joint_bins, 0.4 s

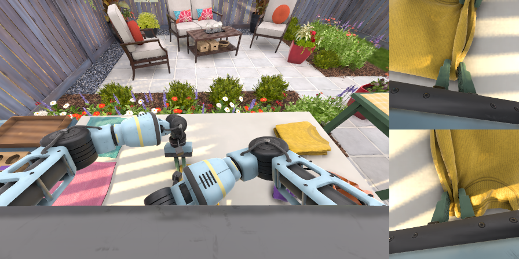R joints 81 -3 -104 111 -130 97 116, 247 65 800, 18 -5 -98, 1 -100 5, 19. L joints 85 18 -91 80 -82 89 -121, 386 59 800, -53 -7 -84, 1 100 -8, 16. Torso joints 454. Base. Head 0 52. Camera 159 0 1363, 62 0 -78, 0 -100 0

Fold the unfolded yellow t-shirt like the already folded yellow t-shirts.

128 128 128 128 128 129 128 23 128 127 128 126 129 129 127 19 128 128 128 128 128 128
